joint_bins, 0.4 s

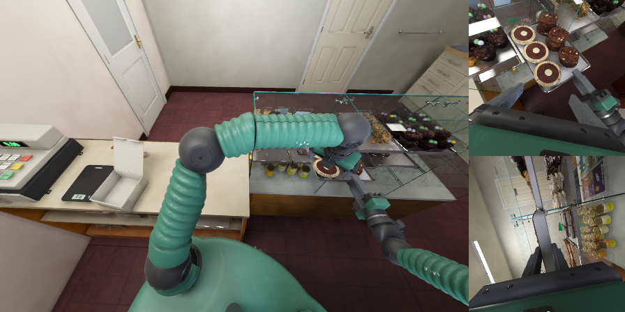R joints 65 44 39 125 117 51 93, 599 -282 1141, 92 37 -14, -13 -5 -99, 25. L joints 3 37 67 77 131 -65 44, 536 -143 1248, 39 -21 -90, -37 -93 5, 110. Torso joints 730. Base. Head 25 52. Camera 105 28 1711, 56 26 -79, 42 -91 0

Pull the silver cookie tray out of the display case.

151 115 124 146 105 141 139 0 91 155 123 82 127 102 111 255 128 128 128 128 128 128
